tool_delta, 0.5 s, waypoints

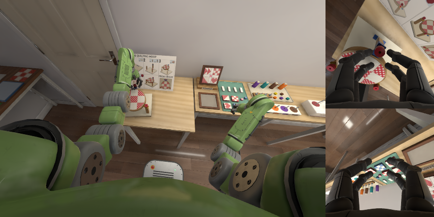R 533 671 360, 25 92 30, -77 0 64, 34, tips 18 -25 146, 18 25 146, -18 25 147, -18 -25 146. L -211 635 579, 0 100 0, 83 0 56, 31, tips 18 23 147, 18 -24 147, -18 -21 146, -18 21 146. Base. Camera 1663, 0 86 51, 100 0 0

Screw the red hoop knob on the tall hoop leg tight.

R501499500500500500499t500500500i500500500m500498499r500501500 L510517500500500365499t500500500i500502500m500498501r500502501 B500500500
